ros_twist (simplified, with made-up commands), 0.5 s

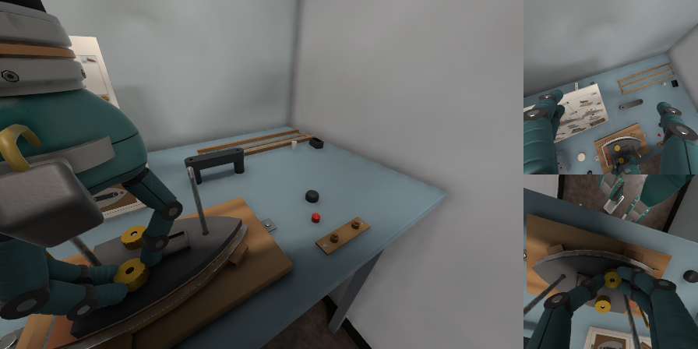R 305 95 68, 0 0 -100, -66 75 0, 15, tips 0 -16 145, 12 16 146, -12 16 146. L 539 182 402, 50 -6 -86, -1 -100 6, 126, tips 0 75 145, 12 -74 147, -12 -74 147. Base. Head -8 32. Camera 196 -12 224, 84 -12 -53, -14 -99 0

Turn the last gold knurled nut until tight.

right_twist: {linear: {x: -0.002, y: 0.002, z: -0.002}, angular: {x: 0.00, y: 0.00, z: 0.88}}
right_gripper: {position: 0.018}
right_thumb: {thumb_x: 0.000, thumb_y: -0.024, thumb_z: 0.007}
right_index: {index_x: 0.000, index_y: 0.022, index_z: 0.006}
right_middle: {middle_x: 0.000, middle_y: 0.018, middle_z: 0.005}
left_twist: {linear: {x: 0.000, y: 0.000, z: 0.000}, angular: {x: 0.00, y: 0.00, z: 0.00}}
left_gripper: {position: 0.126}
left_thumb: {thumb_x: 0.000, thumb_y: 0.000, thumb_z: 0.000}
left_index: {index_x: 0.000, index_y: 0.000, index_z: 0.000}
left_middle: {middle_x: 0.000, middle_y: 0.000, middle_z: 0.000}
cmd_vel: {linear: {x: 0.000, y: 0.000}, angular: {z: 0.000}}
head: {pan: 0.00, tilt: 0.00}
